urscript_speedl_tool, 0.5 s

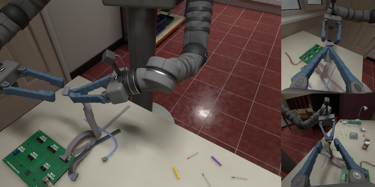R -249 373 389, 96 23 -12, -11 -9 -99, 44. L -188 387 376, -94 35 7, 11 9 99, 0. Camera 593, -1 71 70, 100 1 0

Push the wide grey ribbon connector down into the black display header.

speedl(in_tool([0.007, 0.011, 0.023, 0.29, -0.15, 0.38]), a=5) # right
rq_move(170) # right
speedl(in_tool([0.000, 0.000, 0.000, 0.00, 0.00, 0.00]), a=5) # left
rq_move(255) # left
